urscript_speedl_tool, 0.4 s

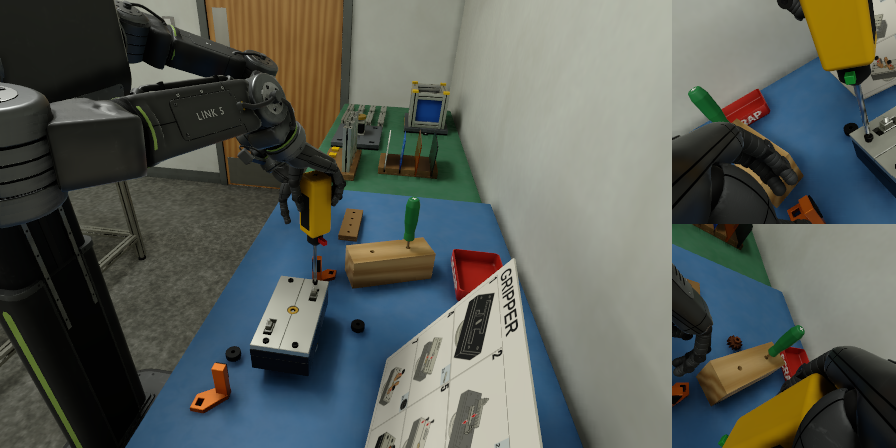R -30 309 591, 3 100 -2, 81 -2 59, 36, tips 11 14 104, 17 62 105, 3 63 105, -11 63 102, -23 58 92. L -69 412 699, -4 97 -25, -99 0 15, 28, tips 13 -19 105, 20 -59 105, 5 -59 106, -8 -34 56, -18 -33 50. Base. Camera 570, 1 51 86, 100 -3 0

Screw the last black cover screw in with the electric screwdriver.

speedl(in_tool([-0.001, 0.000, 0.004, 0.00, 0.00, 0.00]), a=5) # right
rq_move(188) # right
set_thumb([0.000, 0.000, 0.000]) # right
set_index([0.000, 0.000, 0.000]) # right
set_middle([0.000, 0.000, 0.000]) # right
set_ring([0.000, 0.000, 0.000]) # right
set_little([0.000, 0.000, 0.000]) # right
speedl(in_tool([0.000, -0.001, 0.000, 0.00, 0.00, 0.00]), a=5) # left
rq_move(166) # left
set_thumb([0.000, 0.000, 0.000]) # left
set_index([0.000, 0.000, 0.000]) # left
set_middle([0.000, 0.000, 0.000]) # left
set_ring([0.000, 0.000, 0.000]) # left
set_little([0.000, 0.000, 0.000]) # left
set_base([0.000, 0.000, 0.000])
